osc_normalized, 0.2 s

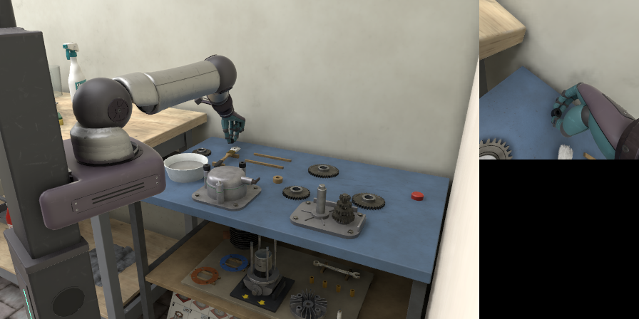R 703 377 33, 0 0 -100, 93 37 0, 13, tips 15 33 123, 23 62 125, 5 62 124, -9 41 57, -21 41 52. Base. Camera -254 -799 572, 60 70 -38, 76 -65 -1

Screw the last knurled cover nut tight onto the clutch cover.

[0.000, 0.001, 0.147, 0.000, 0.000, 0.000, 1.00, 0.000, 0.000, 0.000, 0.000, 0.000, 0.000, 0.002, -0.007, 0.000, -0.005, 0.009, -0.008, 0.000, 0.000, 0.000, 0.000, 0.000, 0.000]
